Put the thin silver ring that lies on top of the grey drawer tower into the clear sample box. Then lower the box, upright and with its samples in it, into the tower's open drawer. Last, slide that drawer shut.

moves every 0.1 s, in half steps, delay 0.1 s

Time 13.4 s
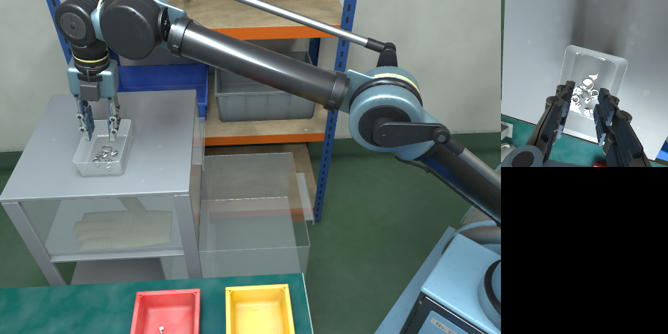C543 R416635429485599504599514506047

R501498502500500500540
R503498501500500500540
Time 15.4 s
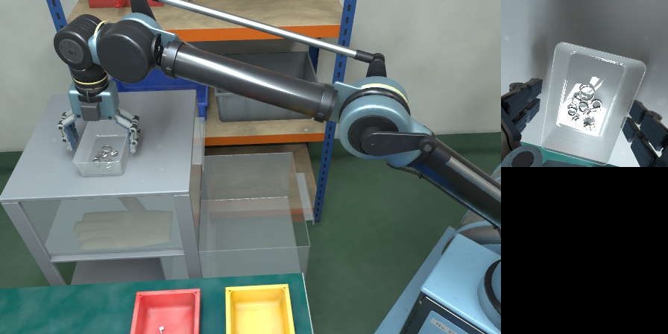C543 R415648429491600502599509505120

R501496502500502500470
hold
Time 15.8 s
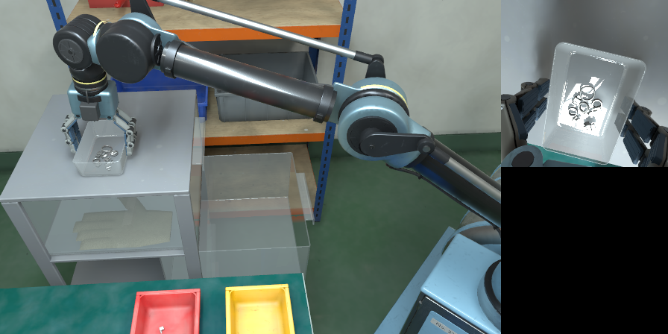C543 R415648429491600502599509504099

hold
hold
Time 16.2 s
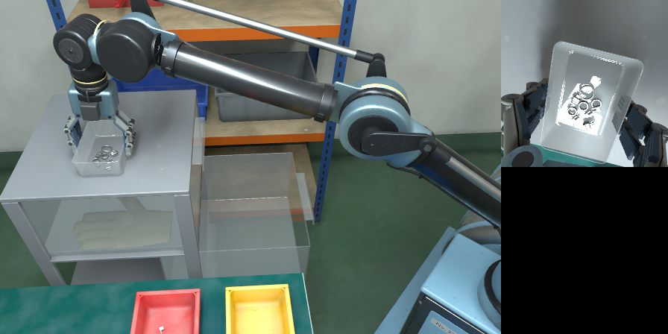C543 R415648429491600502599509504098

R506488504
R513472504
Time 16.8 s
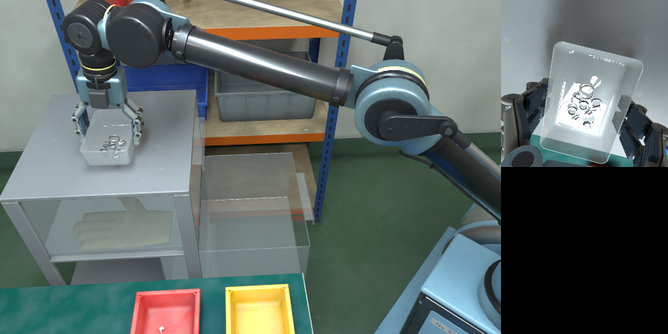C543 R422640431490600502599510504098

R589494518
R599494520
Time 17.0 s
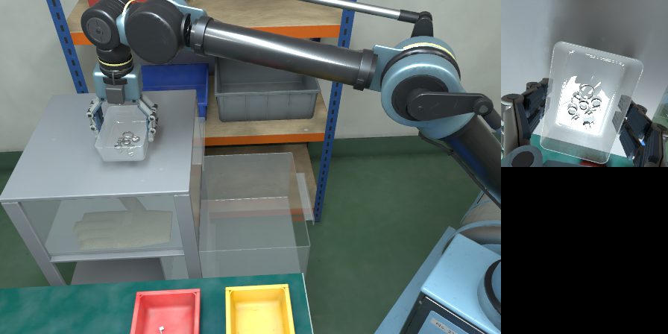C543 R430639433490599502599510504098

R607494523
R611494525
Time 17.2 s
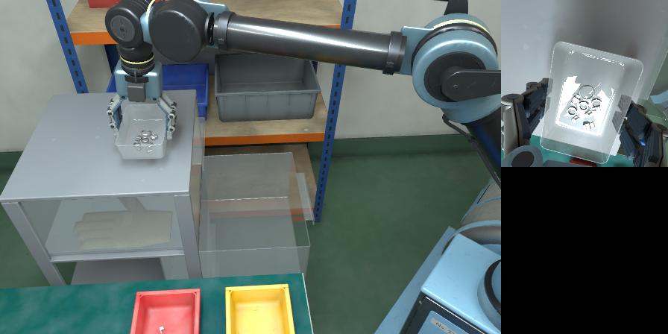C543 R441639435490599502599510504098

R610496523
R610496523
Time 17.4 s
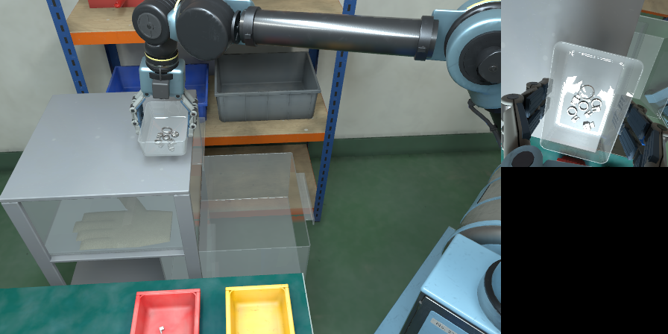C543 R452639437490599502599510504098

R610494523
R608494524501498497500
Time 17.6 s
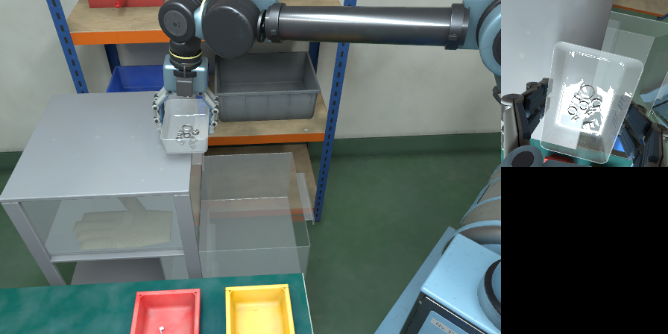C543 R463639439490599502599510504098

R608500524
R608508524
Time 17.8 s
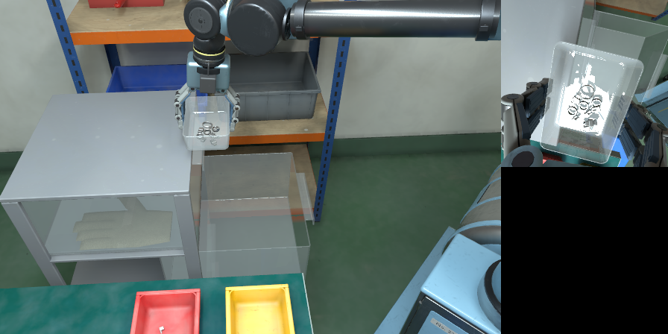C543 R474639441490599502599510505098

R603524523
R590546520
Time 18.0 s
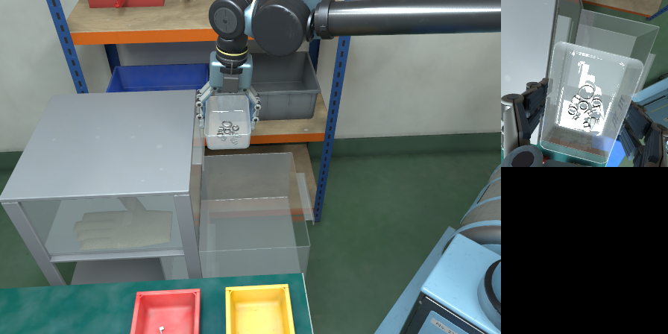C543 R486640443490599502599510505098

R571570516499500498500
R544590512
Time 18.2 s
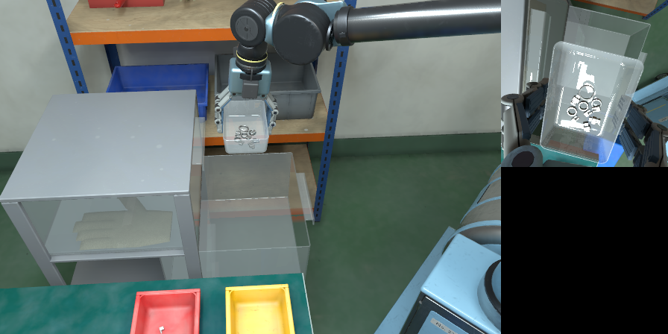C543 R494646445490599502599510505098

R521602505
R505606502
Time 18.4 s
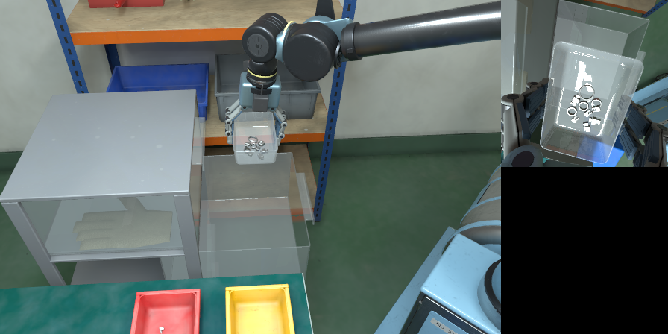C543 R498657446490599502599510505098

R503604501
R501606502
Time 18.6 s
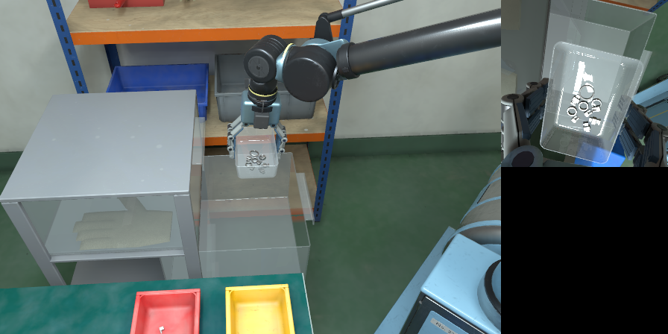C543 R498668446490600502599509505098

R501606502
R501606502
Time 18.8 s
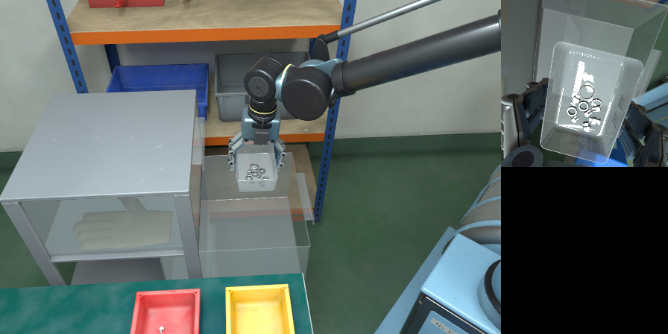C543 R499680446490600502599509505098

R500604500
R502604499
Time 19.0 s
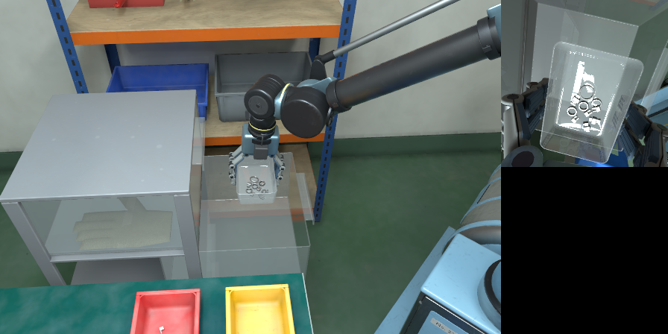C543 R499691446490600502599509505098

R503604501
R501604502
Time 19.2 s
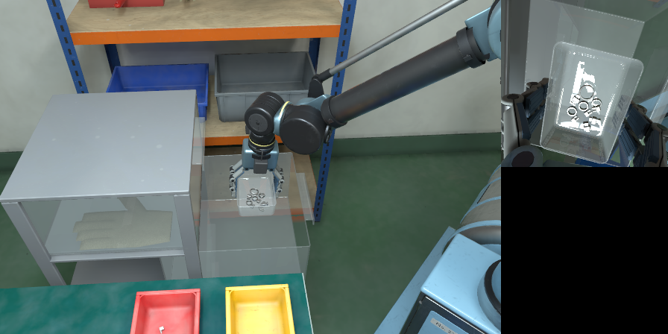C543 R499702446490600502599509505098

R501604502
R500606500
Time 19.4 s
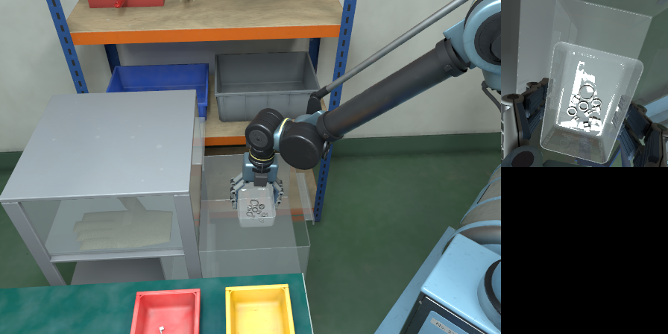C543 R498714446490600502599510505098

R501604502
R501600502
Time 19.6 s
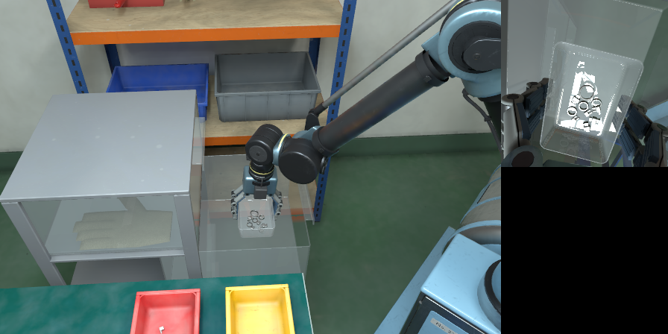C543 R498725446490600502599510505098

R503590501
R502580499
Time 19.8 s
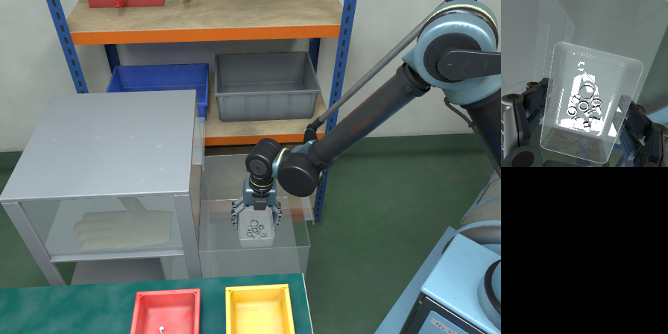C543 R499736446490600502599510505098

R500566500
R500554500
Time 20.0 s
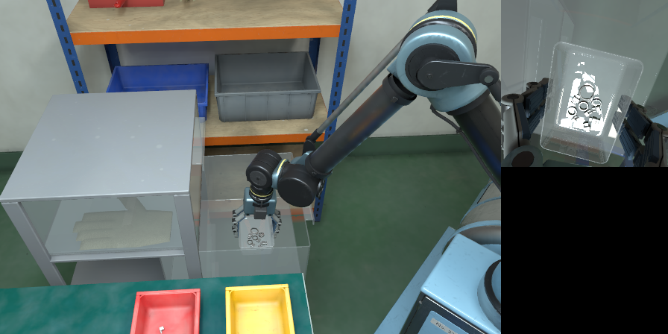C543 R499744446490600502599509505098

R501540502
R501526502
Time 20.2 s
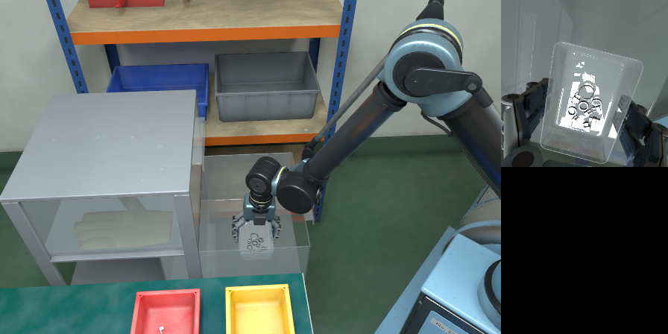C543 R499750446491600502599509505098

R501514502
hold
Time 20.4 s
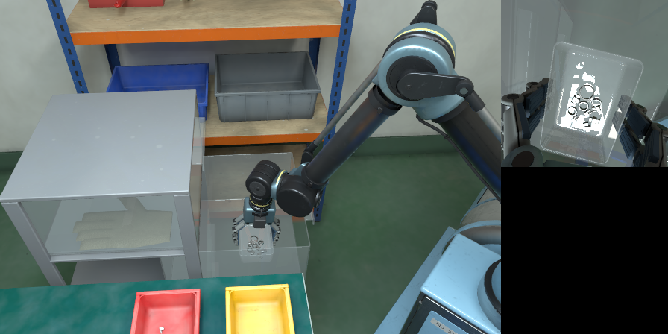C543 R498753446491600502599509505098

hold
hold
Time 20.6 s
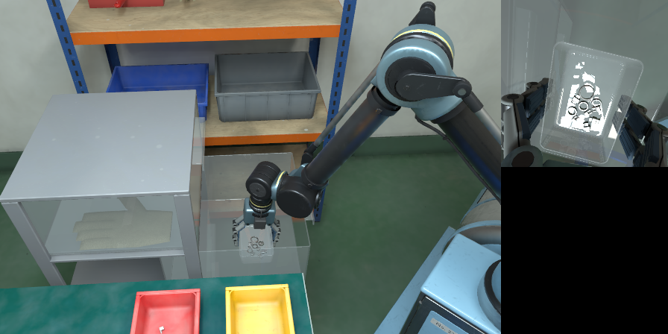C543 R499753446491600502599509505098

hold
hold
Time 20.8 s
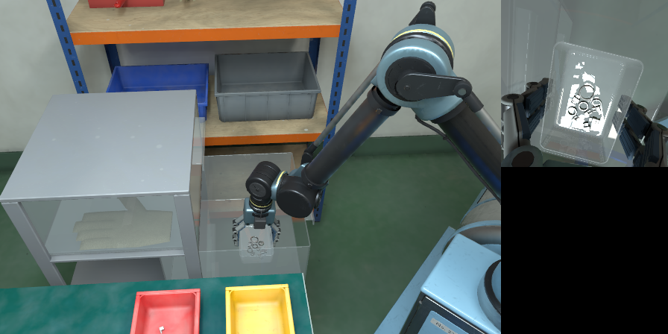C543 R499753446491600502599509505098

R500498500
hold
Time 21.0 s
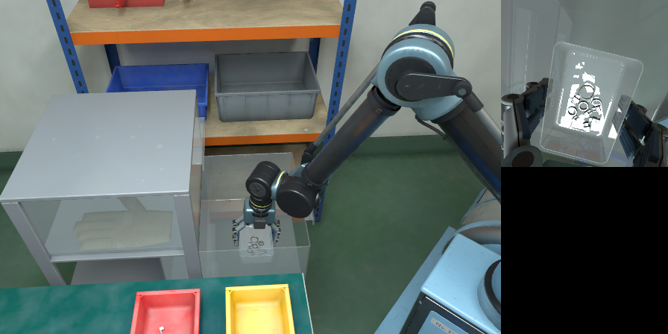C543 R499753446491600502599509505098

hold
hold
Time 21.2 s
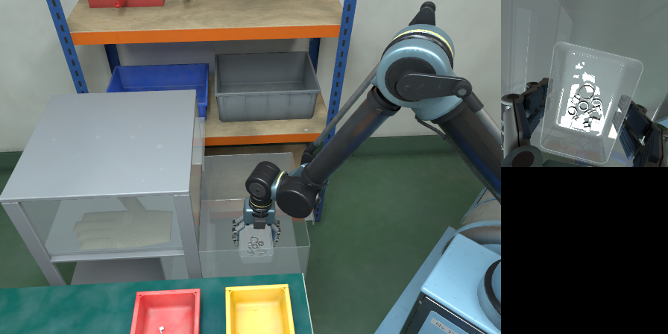C543 R498753446491600502599509505098

R501502502
R501506502
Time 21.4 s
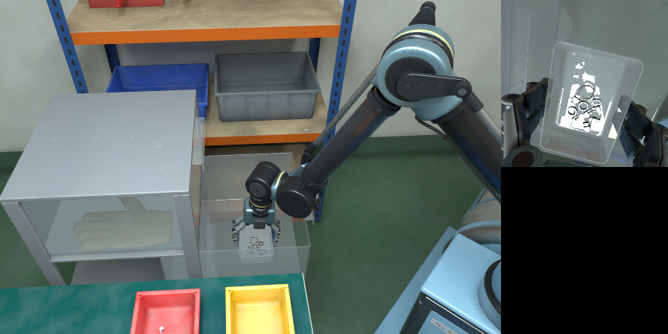C543 R498753446491600502599509505098

R500508500
R500508500
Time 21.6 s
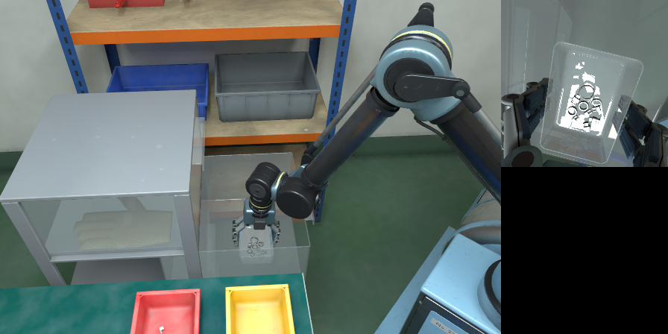C543 R499754446491600502599509505098

R500510500
R501510502
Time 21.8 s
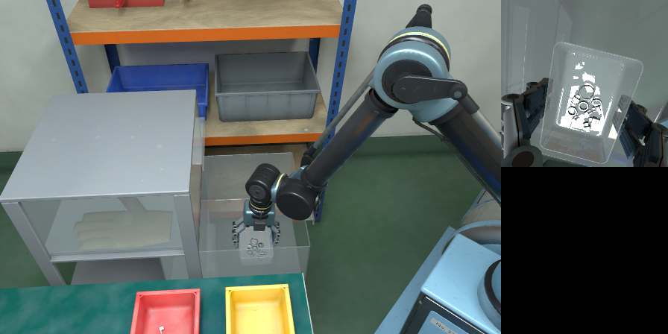C543 R498755446491600502599509505098

R501508502
R500498500
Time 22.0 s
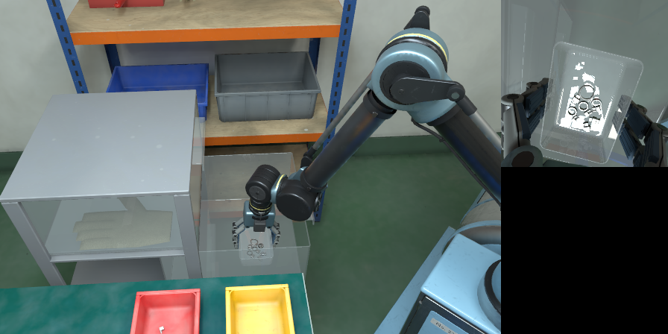C543 R498756446491600502599509505098

hold
R501498502
hold
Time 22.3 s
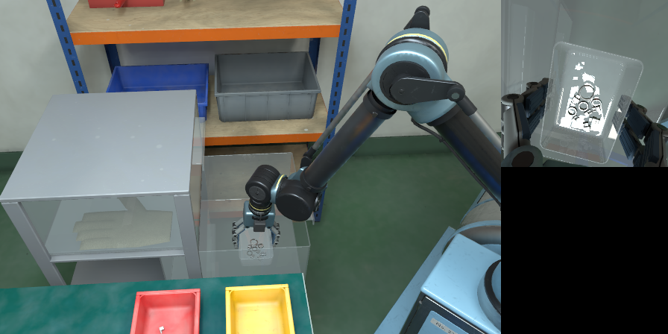C543 R498756446491600502599509505098

hold
hold
R500498500500500500518
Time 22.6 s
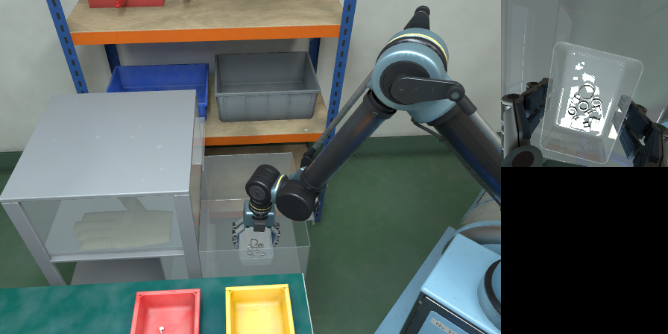C543 R498756446491600502599509505098

hold
hold
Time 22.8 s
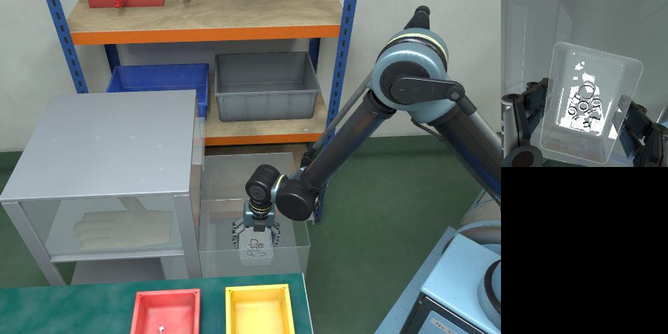C543 R498756446491600502599509505098

hold
hold
